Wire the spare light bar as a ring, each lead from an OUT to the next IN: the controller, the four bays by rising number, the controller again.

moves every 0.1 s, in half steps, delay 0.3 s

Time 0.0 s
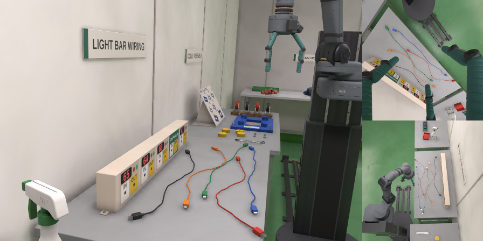C512 R589513558500600500596500472128e640425586

hold
B502500500
B509500500
B518500500
B527500500
B535500500
B543500500
B549500500
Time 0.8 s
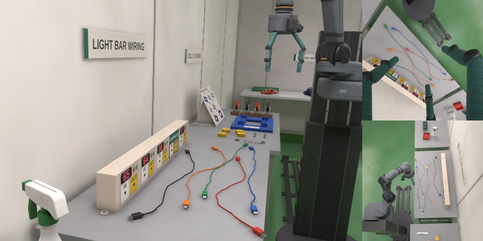C512 R588512554500600500596500472128e639425582

B555500499
B561500499
B565500500
B568500500
B570500500
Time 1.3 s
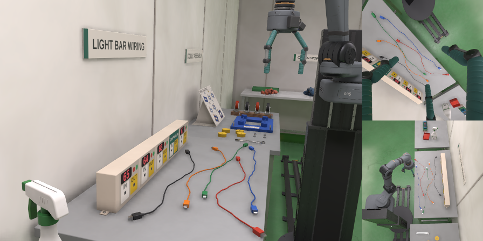C512 R581512529500600500596500472128e632425559

B571500499
B570500499
B568500500
B566501500
B562501500
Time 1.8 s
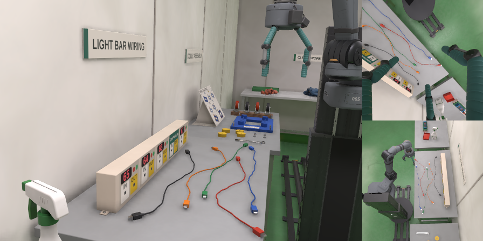C512 R570513493500600500596500472128e622425524

B557500500
B552500500
B545500499
B537500499
B529500500
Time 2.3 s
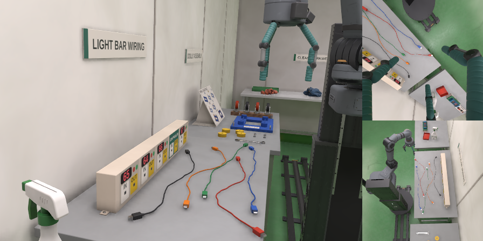C512 R561513460500600500596500472128e613425490

B521500500
B513500500
hold
hold
hold
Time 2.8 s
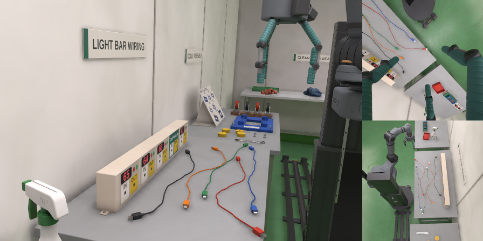C512 R556513444500600500596500472128e607425472

hold
hold
hold
hold
hold
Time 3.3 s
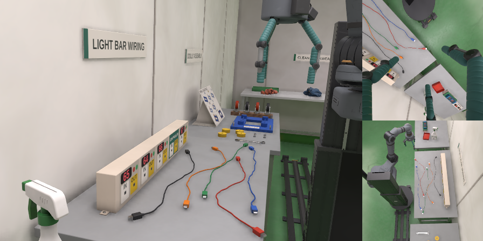C512 R556512444500600500596500472128e607425471

E488500
E462500
E429500
E401500
E390500
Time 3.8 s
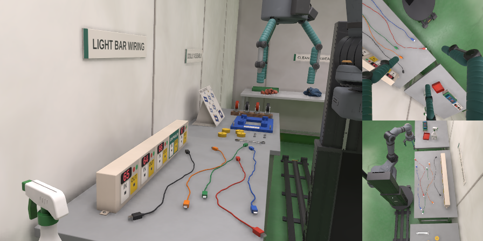C512 R556513444500600500596500472128e607425471

E399500
E426500
hold
hold
hold
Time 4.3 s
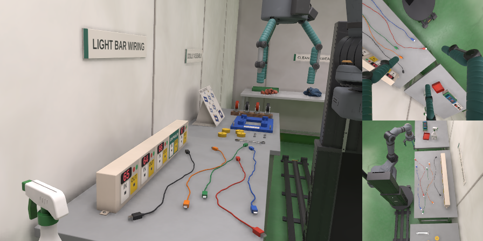C512 R556513444500600500596500472128e607425471

hold
hold
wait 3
R494504501498506500500
R484508503496514501500
R474514504494524499500
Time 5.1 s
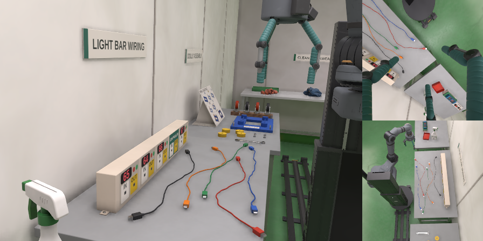C512 R556513444500600500596500472128e607425471

R463520507492534499500
R451526511490544500500
R438532517488556500500
R426536527484566499500
R414542540482576499500
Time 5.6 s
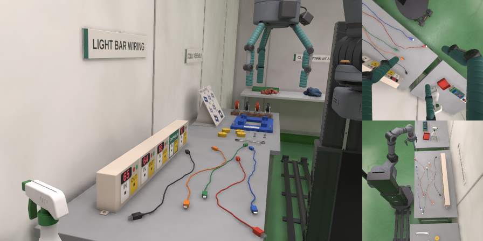C512 R551515445500600496590498456128e603426471

R404548557480586501500
R396554577478598502500e443526534
R392558602478610502500
R393564630478618502500
R399570664476626502500
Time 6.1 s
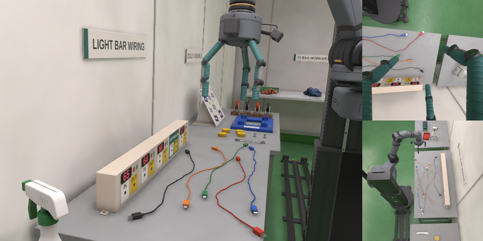C512 R531526454494598483545487412128e588430475

R413576698474634504500
R439582730477644506500e465554600
R471582751477646506500e480558607
R501574739481636509500
R507578631502584510500
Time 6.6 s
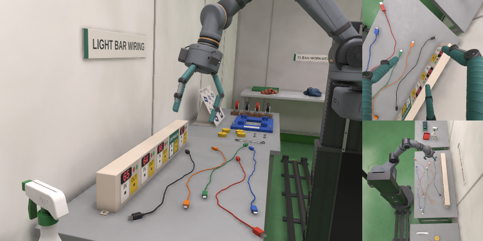C512 R504544492472594480442467426128e571441494

R500586500525524506500
R495578450535508504500
R500558486532524509500
R507536550525546516500e484536468
R515520589518560523500e486536492
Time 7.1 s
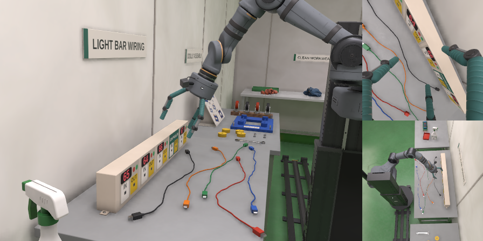C512 R501567534458591506409458501128e566456509

R521508596515564528500e488536502
R530502588517562527500e488532500
R537494581519556529500e489534498
R539490574519550529500e491536497
R540484566517544529500e494528501
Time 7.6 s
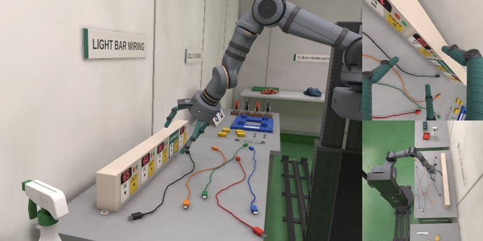C512 R503576546456579543423442528128e563467502

R540482556517538527500e494530501
R539482548519532525500e492528501
R533480539518528523500e491528497
R528480530516522520500e495522497
R525482524513516516500e498518500
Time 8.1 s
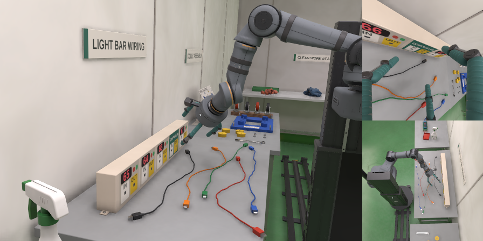C512 R514573565464559572459421545128e561475502

R523486518511512514500e498516502
R517488513508510513500e498512500
R510490508507508507500e495512497
R505494505505504503500e500506498
hold
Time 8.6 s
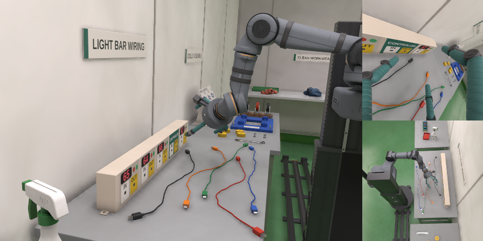C512 R522568573469543585482410539128e560480503

R502500500
hold
hold
R498500502500502500460
R495500505500502500460
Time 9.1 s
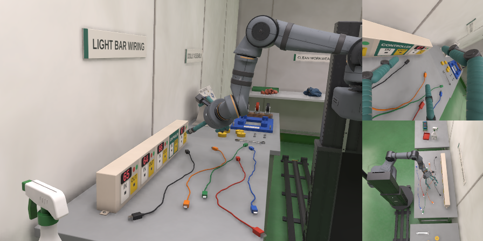C512 R523567574470539587487408537128e560481503

R489504508500502500460
R485510509500504500460
R483524509500504500460
R484538511500504500460
R482548511500504500460
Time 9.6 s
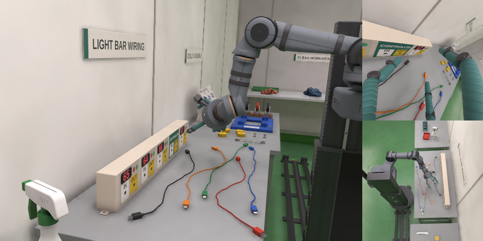C512 R522567575472539588488408537110e559482503

R482554511500504500460
R482558511500504500460
R484556511498504500461
R485554509498504500500
R489550508
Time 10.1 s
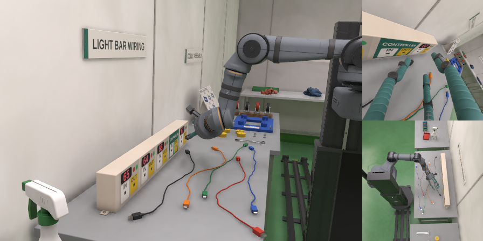C512 R517579578476539589489408537064e555494504

R492538503500500500500
R496522501
R500510500
hold
hold
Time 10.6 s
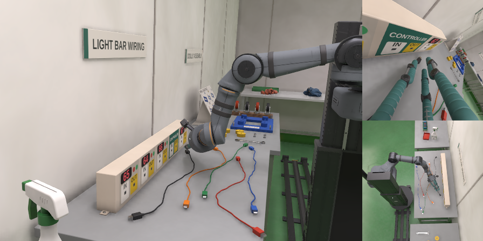C512 R514592580479539590491408538030e552508505

hold
R497502517
R494504534
R492508546
R491514544
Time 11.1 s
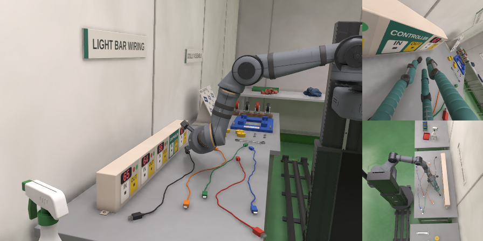C512 R514593581478539589491408538030e552510506

R494520536
R496528521
R498528511
R500526502
R500520500
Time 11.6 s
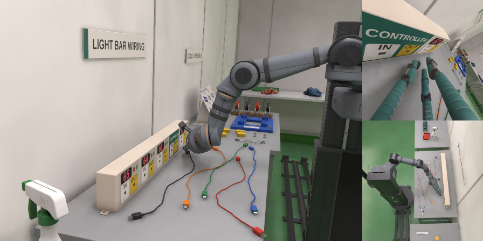C512 R512596591479539590491408538030e552514513

R500514498
R500508500
hold
hold
R499504504
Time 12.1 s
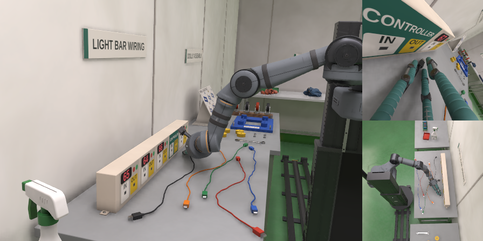C512 R512601592478538590491408537030e553520514

R499502506
R498502511
R498502513
hold
R501502506500500500480
hold
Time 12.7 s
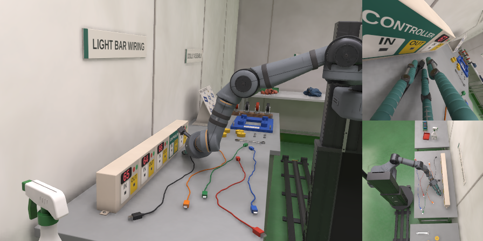C512 R511601592478539589490408538030e553520514

R500502502
hold
hold
hold
hold
